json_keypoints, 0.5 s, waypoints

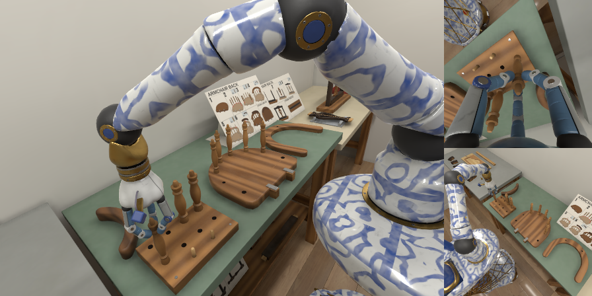R 472 380 151, 0 0 -100, 89 46 0, 16, tips 0 -16 147, 14 8 147, -14 8 147. Base. Camera 85 533 537, 61 -64 -47, -75 -65 -9
{"arm": {"points": [472.0, 380.2, 270.5, 456.3, 372.1, 150.5, 488.2, 388.4, 150.6], "thumb": [0.0, -15.5, 147.0], "index": [13.7, 7.7, 147.4], "middle": [-14.3, 8.1, 147.3]}, "base": [0.0, 0.0, 0.000]}

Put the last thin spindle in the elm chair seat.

{"arm": {"points": [472.0, 380.3, 284.9, 463.0, 375.7, 164.9, 481.6, 385.2, 165.0], "thumb": [0.0, -7.6, 143.3], "index": [3.5, 2.0, 141.5], "middle": [-5.9, 2.7, 141.5]}, "base": [0.0, 0.0, 0.001]}
